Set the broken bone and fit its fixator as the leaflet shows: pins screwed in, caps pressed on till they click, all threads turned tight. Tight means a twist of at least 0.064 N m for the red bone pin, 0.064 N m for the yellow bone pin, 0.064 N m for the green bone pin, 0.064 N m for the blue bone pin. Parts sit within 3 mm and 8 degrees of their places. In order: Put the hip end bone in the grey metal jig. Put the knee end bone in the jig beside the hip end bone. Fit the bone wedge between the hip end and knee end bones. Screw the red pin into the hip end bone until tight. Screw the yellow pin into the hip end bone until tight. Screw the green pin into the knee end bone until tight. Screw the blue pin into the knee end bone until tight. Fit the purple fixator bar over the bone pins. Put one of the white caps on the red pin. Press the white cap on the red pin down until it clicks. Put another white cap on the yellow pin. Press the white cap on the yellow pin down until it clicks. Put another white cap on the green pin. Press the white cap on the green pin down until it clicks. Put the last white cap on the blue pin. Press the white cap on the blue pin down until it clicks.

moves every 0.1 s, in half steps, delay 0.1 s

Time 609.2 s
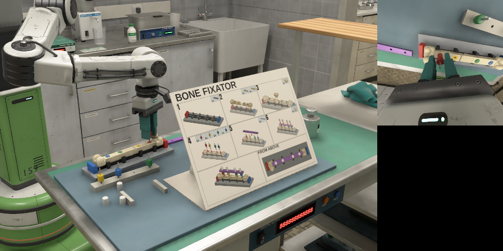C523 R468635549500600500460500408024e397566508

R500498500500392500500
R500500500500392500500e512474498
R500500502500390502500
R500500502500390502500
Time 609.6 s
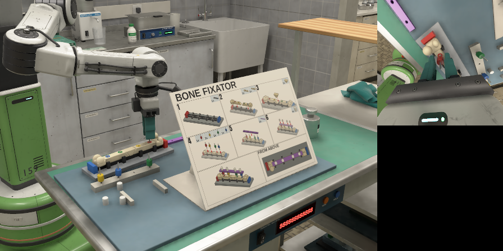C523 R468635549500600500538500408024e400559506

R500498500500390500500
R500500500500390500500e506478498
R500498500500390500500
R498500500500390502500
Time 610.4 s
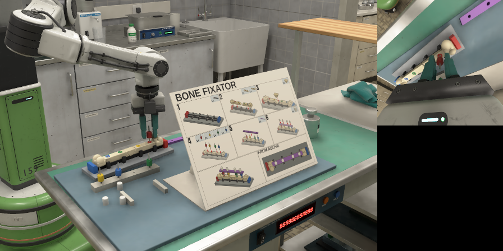C523 R468635549500600500596500527024e404548505

R500498500500496500500
hold
hold
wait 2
R500500500500546500500
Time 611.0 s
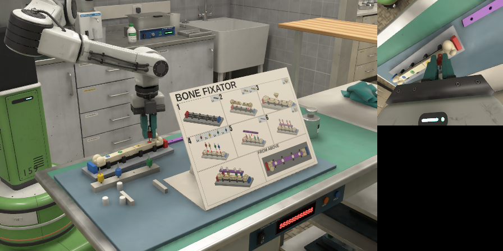C523 R468635549500600500595500530015e404547505

R500500500500590500500e490526500
R500500500500608498500
R500500500500610498500
R500500500500610500500
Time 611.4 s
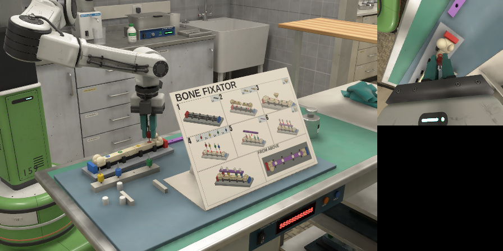C523 R468635549500600500598500479015e402551505

R500500500500610500500
R500500500500610498500
R500500500500610498500e486536504
R500500500500610498500
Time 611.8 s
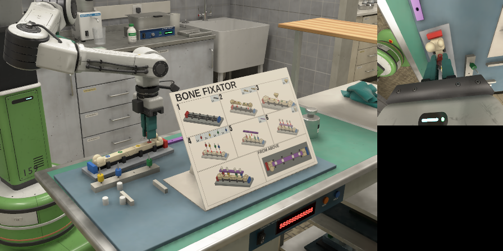C523 R468635549500600500552500415015e401556506

R500500500500610500500
R500500502500610498500
R500500502500610498500
R498500500500610500500
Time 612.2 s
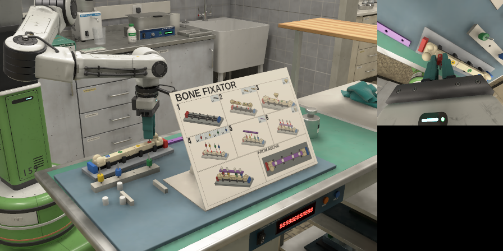C523 R468635549500600500474500403015e398564507

R498500500502610500500e486542510
R500500500500610498500
R500500502500610500500
R500500502500610500500
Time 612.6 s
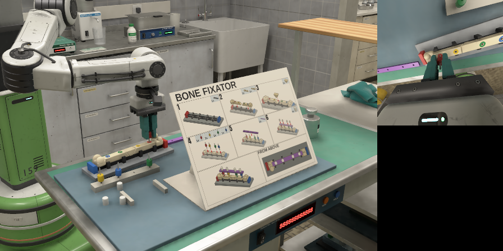C523 R468635549500600500412500452015e396572509

R500500502500610500500
R500500502500610498500e492548520
R500500500502610498500
R500500500502608498500
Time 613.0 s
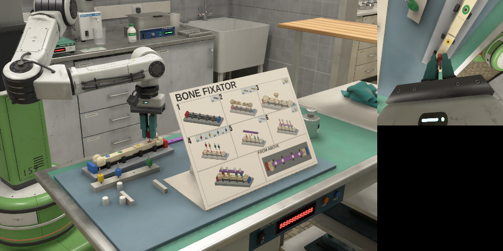C523 R468635549500600499405500531015e394580512

R500500500500604500510
R500500502500574500509
R500500502500540500500
R500500500500516500500
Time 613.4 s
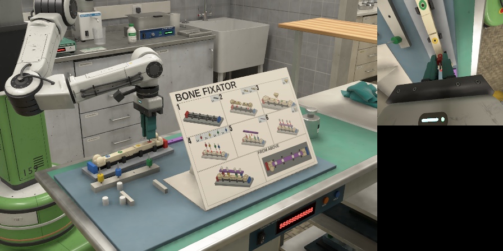C523 R468635549500600500447500585015e393589516

hold
R500500500
hold
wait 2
R500500500500456500500
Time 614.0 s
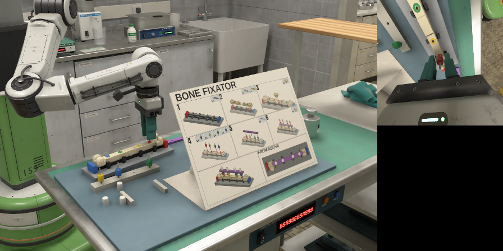C523 R468635549500600500453500588024e393590517

R500500500500410500500
R500498500500392500500
R500498502500392500500e506458480
R500498500500390500500
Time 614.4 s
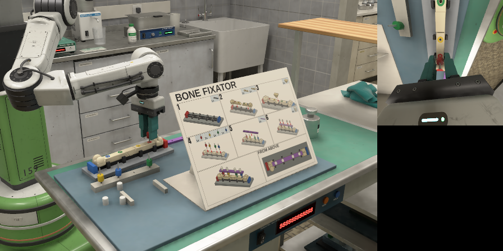C523 R468635549500600500421500562024e394583513

R500500500500390502500
R500500500500392502500
R500500502500392500500
R498498500500390500500e508466492
